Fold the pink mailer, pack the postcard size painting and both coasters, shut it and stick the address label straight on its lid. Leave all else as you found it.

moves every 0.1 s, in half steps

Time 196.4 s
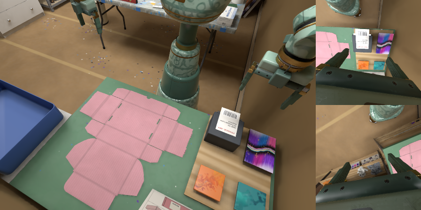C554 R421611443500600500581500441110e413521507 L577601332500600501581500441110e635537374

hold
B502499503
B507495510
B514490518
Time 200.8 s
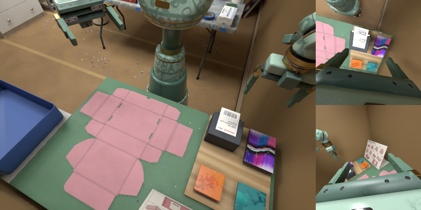C554 R464558345553518417415506447110e392529448 L581601331500600501591500458110e629537384

R469470439538564411500e520526476
R464494451542564413500e520522474
R465514465546564416500e523518470
R472534479549564420500e523518472
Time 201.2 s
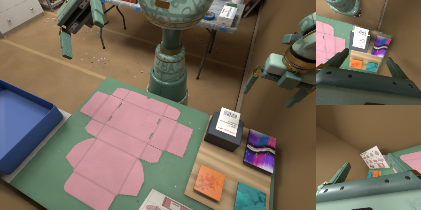C554 R457558336523524406427568499110e397533443 L581601331500600501591500458110e629537384

R478548496551562424500e522518474
R489560515553560430500e522516474
R499566530554556439500e524516474
R510564543555552449500e524514474
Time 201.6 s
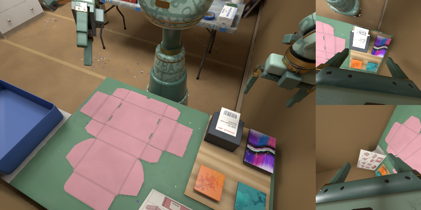C554 R455571339503554416478582552110e402537437 L581601331500600501591500458110e629537384

R521562556556548455500
R528554565554544463500
R532546569551540470500
R534538573550534476500e524510478
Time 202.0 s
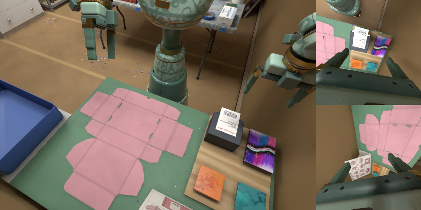C554 R461582353498583444518556581110e407540432 L581601331500600501591500458110e629537384

R535528576548528480500e524512482
R534518573543524486500e522510484
R532510569541518490500e520508484
R528504563537514493500e520508484
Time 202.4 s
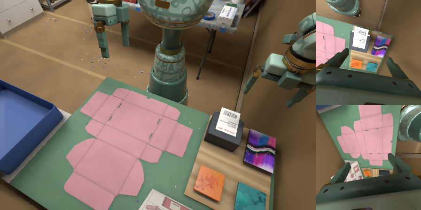C554 R468585369500596472537526589110e411542429 L581601331500600501591501458110e629537384

R525500556533510495500e519508486
R522496548526508498500e517506488
R518494544524506498500e515504489
R517492536520502500500e513504491
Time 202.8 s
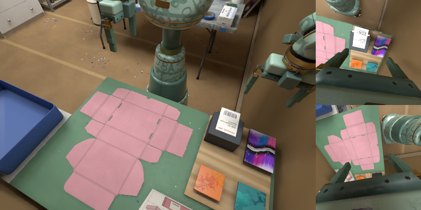C554 R472585379500600491542508590110e415543427 L581601331500600501591500458110e629537384

R513494529516502499500e511504493
R510494523512502499500e509504495
R507494517508500501500e506502497
R505496511506500501500e504500496
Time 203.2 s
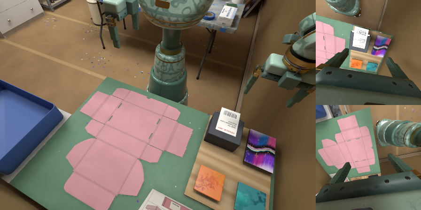C554 R474583383500600499542501591110e417544426 L581601331500600501591500458110e629537384

R501498506e502500498
R500498502
hold
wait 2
L496500502500502500500
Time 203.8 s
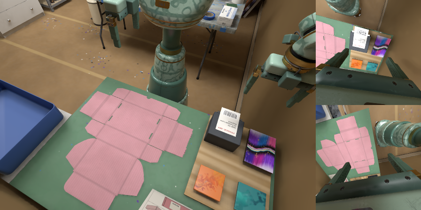C554 R474583383500600500543500590110e417544425 L581601331500600501591500458110e629537384

L482504502502506504500
L460510502505514511500e485512489
L431514504507524517500e474516480
L405514505506532523500e462522472
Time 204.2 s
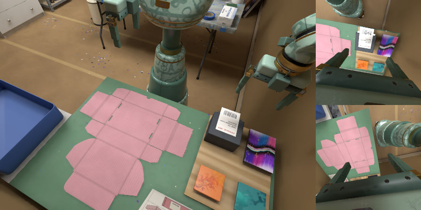C554 R474583383500600500543500590110e417544425 L572603332493600504586508449110e626540381

L381512507506540527500e449524463
L361506507505550529500e434522454
L345494508501558530500e422514447
L334482511497564532500e413502442
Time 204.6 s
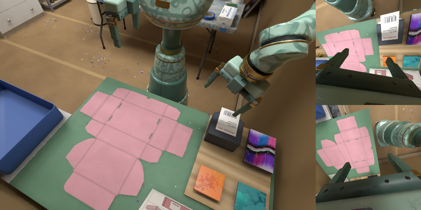C554 R474583383500600500543500590110e417544425 L543604333476596514559526423110e612544371

L334470515491566529500e407486439
L340460516488568527500e403472441
L356454513482568522500e402460447
L373450511478564518500e406450453
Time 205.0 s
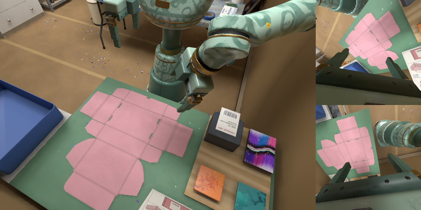C554 R474583383500600500543500590110e417544425 L509597335466592521509525404110e591539359

L391450508477558512500e413440460
L411454504477550508500e422436469
L430458500477544506500e434438478
L450466495480534504500e451452488
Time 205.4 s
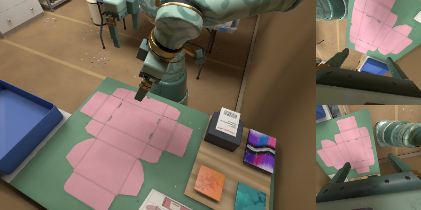C554 R474583383500600500543500590110e417544425 L489587335468593518469508405110e574526352

L466474495484524503500e465464493
L480482496490514501500e478476496
L492492499e488488497
hold
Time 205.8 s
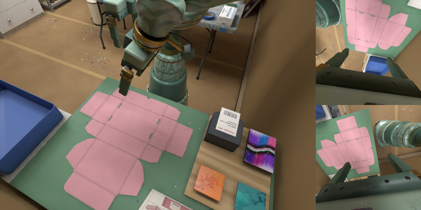C554 R474583383500600500543500590110e417544425 L484583334469594514458500409110e568520351

hold
hold
hold
hold
R500504502e496496500 L500502502
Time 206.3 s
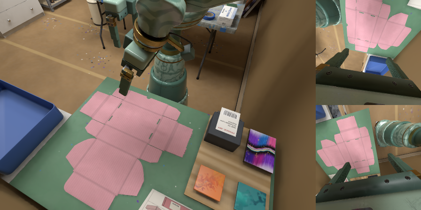C554 R474583383500600500543500590110e417544425 L484583334469594514458500409110e569520350

R500512502e489486493 L500510500e502524502
R500520500e485486489 L500522500e502540502
R500530500e485496489 L502532500e502548500
R500538500e487506489 L500540500e502554500
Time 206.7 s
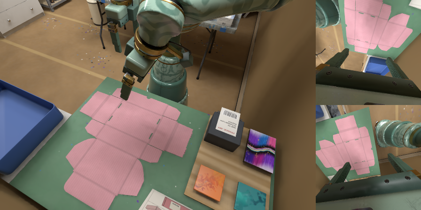C554 R474589383500600500543500590110e414543424 L484589335469594515458500409110e569527351

R502548500e489516491 L500548500e500560500
R500552500e493522491 L500554502e500560500
R500546500e493522493 L500546502e500554498
R500542500e493524493 L500540500e500550498
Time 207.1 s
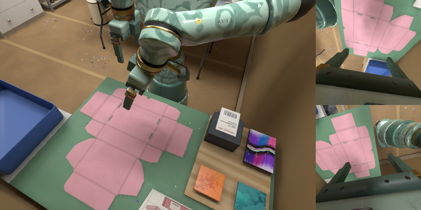C554 R474600383500600500543500591110e412547422 L484600334469594514458500409110e569540351

R500540502e495526493 L500540500e500548498
R500536502e495526493 L500538502e500544496
R500540502e495526491 L502542502e502546496
R500540500e495526491 L502540500e502546496
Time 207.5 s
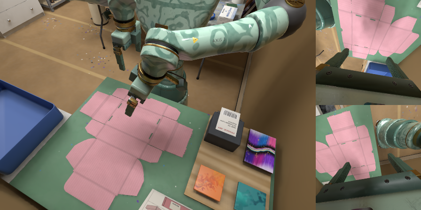C554 R474609384500600500543500590110e411552420 L484609335469594514458500409110e569550350

R502538500e495528491 L500538500e500544496
R502538500e497528492 L500538500e500544496
R500534502e495526491 L500534500e500542496
R500536502e495526491 L500536502e501544494
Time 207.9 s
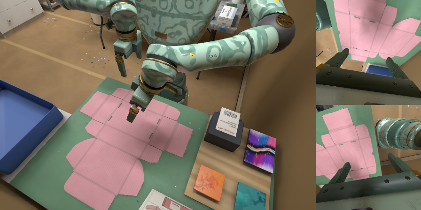C554 R474617384500600500542500591110e410558418 L484617334469594514458500409110e570560349

R500540500e495530489 L500540502e501546494
R500542500e495530489 L500542502e501548494
R500540500e495528489 L500538500e501544494
R502536500e495528489 L502538500e501542494
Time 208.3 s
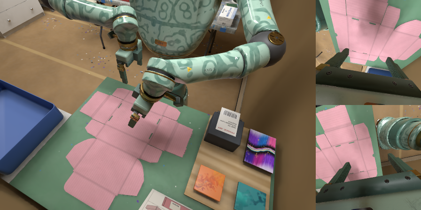C554 R474626383500600500543500590110e409565416 L484626334469594515458500409110e570569348

R502538502e495528489 L502538500e501544494
R500536502e495524489 L500536500e501544494
R500536500e495524488 L500538500e501544492
R500536500e495522486 L500536502e501544492
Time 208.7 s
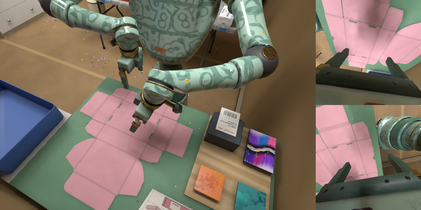C554 R474634383500600500543500590110e408570414 L484635334469594514458500409110e571579347

R502534502e495520486 L500532502e503542490
R500524502e495512486 L500524502e503536490
R500512500e497498490 L500512502e501522494
Re501490494 Le500508498
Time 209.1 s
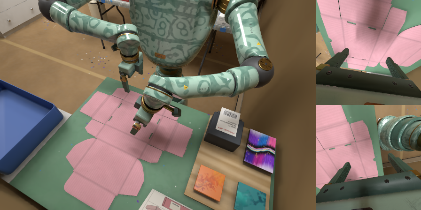C554 R474639383500600500543500590110e408573411 L484639334469594514458500409110e571586345

hold
hold
hold
hold
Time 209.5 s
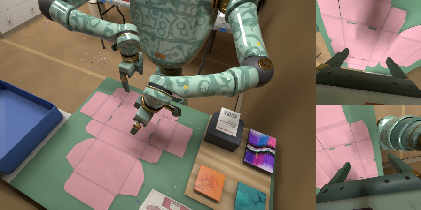C554 R474639383500600500543500590110e408572410 L484639335469594515458500409110e571586345

R507516509500500500478 L492522501
R515532515500500500460 L484546503500500500490
R518544520500500500460 L474570504
R520550522500500500460 L470582503
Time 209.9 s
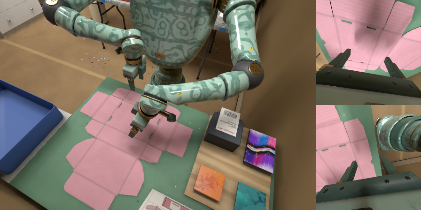C554 R477646386500600500543500591054e409576410 L480650335469594515458500409100e567591346

R522554524500500500460 L476586504
R522554522500500500462 L488574503
R518558518 L496556502
R515562515 L500538500
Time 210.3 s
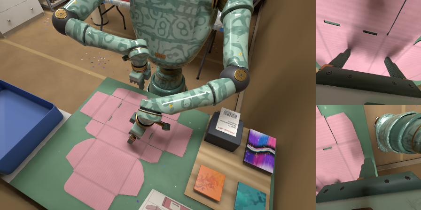C554 R481659391500600501543500590000e413585409 L477664335469594515458500409100e562599350

R507554509 L500526500
R502544502 L500524502
R498526498 L500526502
hold
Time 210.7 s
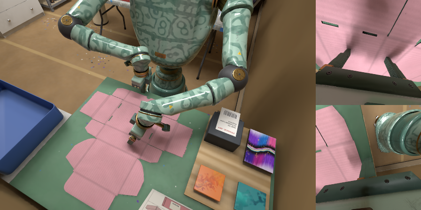C554 R482665392500600500543500590000e415591411 L477665335469594515458501409100e561600351

hold
R490506481 L502526500
R483504466 L504526498
R483504466498500500500
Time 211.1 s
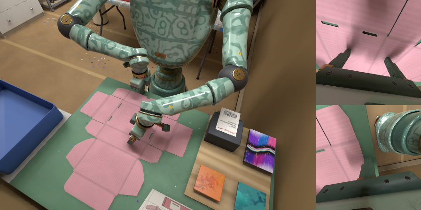C554 R481665389500600501542499591000e414591411 L477665335469594515458501409100e561600351

hold
R493500487
R493494489
R493484487
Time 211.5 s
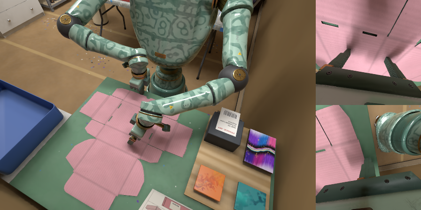C554 R480665389501600501542499591000e414591411 L477665335468594515458501409100e561600351

R495478488
R495484488
hold
hold
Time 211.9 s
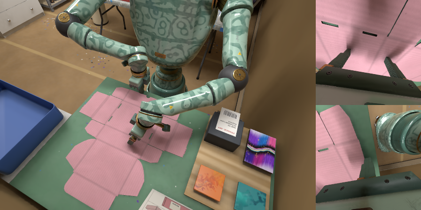C554 R480663388501600501542499591000e414589410 L477665335468594515458501409100e561600350

R502498500
R505504509
R505514509
R500522500
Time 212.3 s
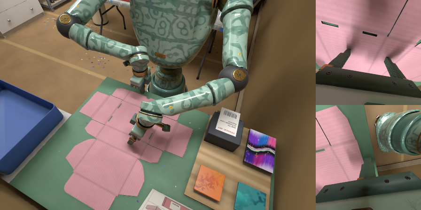C554 R481665390500600500542500591000e414590411 L477665335468594515458501409100e561600350

R495514489
R491502483
R490502481
R493498485
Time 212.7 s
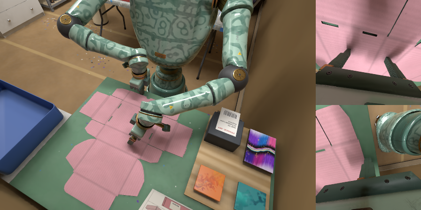C554 R480665389501600501542499591000e414591411 L477665335468594515458501409100e561600350

R493490485
R493480485
R494470481
R492464479
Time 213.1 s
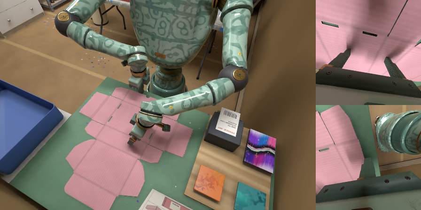C554 R480661388501600501542499591000e414588410 L477665335468594515458501409100e561600351

R488462473e492478497
R487464469e492478499
R485468463e494478497
R482472458 L504526502
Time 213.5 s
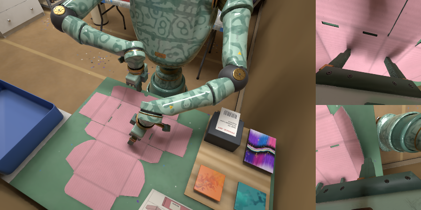C554 R478653384500600502542498591000e412583410 L477665335468594515459501409100e561600351

R480482452
R477492448
R475504446
R476510450
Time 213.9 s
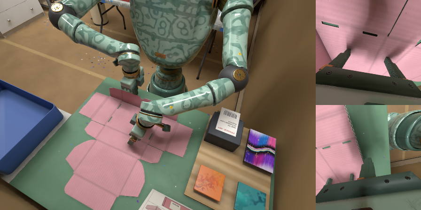C554 R474651375500600500542499591000e412581409 L477665335468594515459501409100e561600350

R476510454
R476514454
R478522456
R480528460
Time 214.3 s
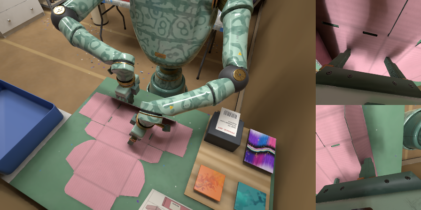C554 R470654366501600500542500591000e413583409 L477665335468594515459501409100e561600350

R486520477
R497506494
R507488517
R517476538
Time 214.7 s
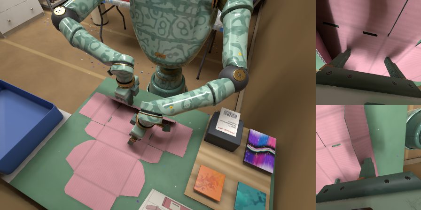C554 R470654367500600500542500591000e414583409 L477665335468594515459501409100e561600350

R524480550
R525490556498500502500
R516506568487500507500
R499524578475500514500
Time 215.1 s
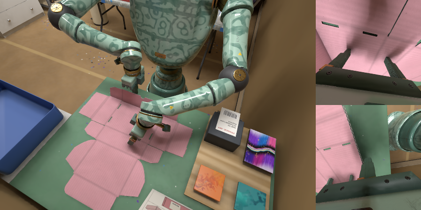C554 R474653380496600492542509590000e411581410 L477665335468594515459501409100e561600350

R465538575464500519500e468530537
R434544562462500519500e455540556
R422536543467500515500
R422524523475500512500
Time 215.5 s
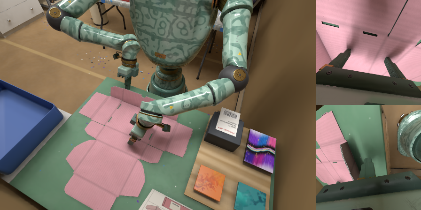C554 R460661392485593467540537584000e402588421 L477665335468594515459501409100e561600350

R430512502485500507500
R439504486496500504500
R448496471
R457490460502500498500
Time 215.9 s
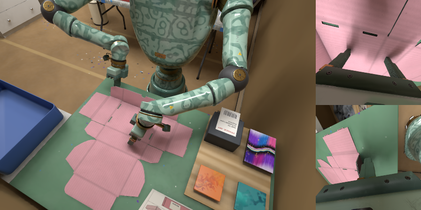C554 R448661389483591463539541583000e394586430 L477665335468594515459501409100e561600350

R470484451507500491500
R481478444512500483500
R497476440510498475500
R512476439509498471500
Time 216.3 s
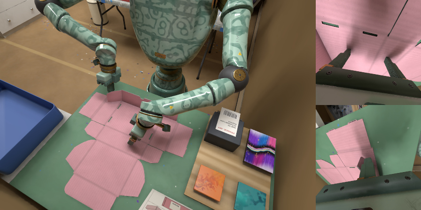C554 R446657377497595470543529586000e391579431 L477665335468594515459501409100e561600350

R529482442509498469500
R543488448509496471500e514492473
R554496461510496475500
R560502475510496481500
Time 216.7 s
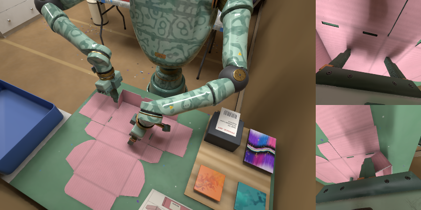C554 R455655368516596478545513588000e395577426 L477665335468594515459501409100e561600350

R561508491
R554512501
R530508503
R500500498
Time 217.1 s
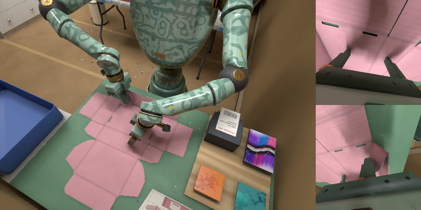C554 R464656368519596479545511589000e399580420 L477665335468594515459501409100e561600350

R462494497
R434490500498500502500
R416496514495504516500
R412506520493508530500
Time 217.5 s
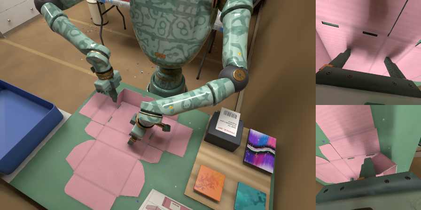C554 R450655370511596476545517588000e394578427 L477665335468594515459501409100e561600350

R405510485506514525500
R401510443519520510500
R399510419526522502500
R403512415528520501500
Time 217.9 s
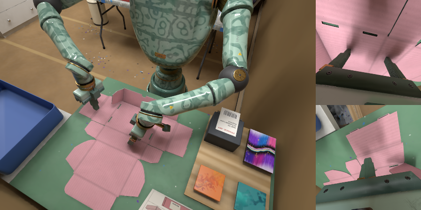C554 R429657358501599489556509582000e395575424 L477665335468594515459501409100e561600350

R420524426524518500500
R441536442518514502500
R469540467508508503500
R491536487
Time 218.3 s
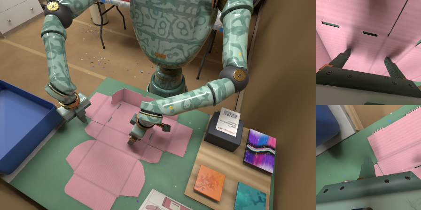C554 R419664347500600500563500578000e406581414 L477665335468594515459501409100e561600350

R498524498
R500510498500500500500
hold
hold
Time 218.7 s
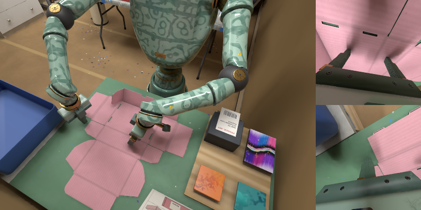C554 R419665348500600500563500578000e408583413 L477665335468594515459501409100e561600350

R518508484500498500500
R533508473500496500500
R528508474
R515506487
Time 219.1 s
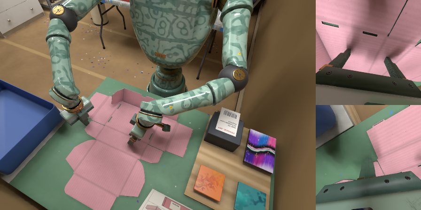C554 R421665345499600501562500579000e411583411 L477665335469594515459501409100e561600350

R511502491
R509498491
R511488491
R511480493e496482498
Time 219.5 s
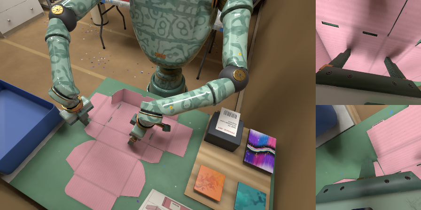C554 R422664345499600501562500579000e411583410 L477665334469594515459501409100e562600350

R511486493
R511496493
hold
hold
R500504498
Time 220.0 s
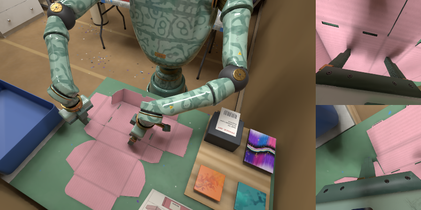C554 R422662345499600501562500579000e411581410 L477665334469594515459501409100e561600350

R492508503
R492518503
R498524500
R509516495
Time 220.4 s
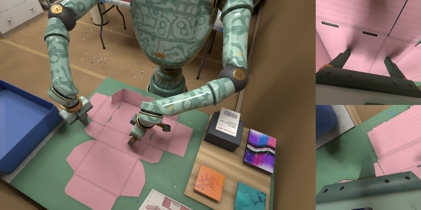C554 R421665345500600500561500579000e410583411 L477665334468594515459501409100e561600350

R513506491
R517504489
R517502489
R517492491
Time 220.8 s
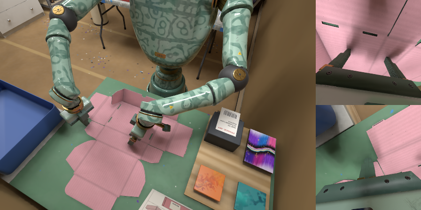C554 R422665345499600500562500579000e412583410 L477665334469594515459501409100e561600350

R517480491
R521468490
R525462486
R534460483
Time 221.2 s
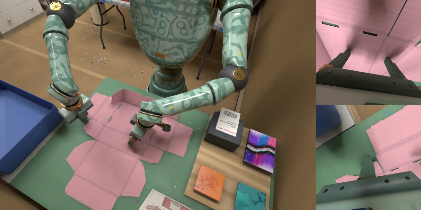C554 R423659344498600501562501579000e410579410 L478665334469594515459501409100e561600350

R544460480
R552470477
R559482473498496498500
R559496471492480501500e524494482
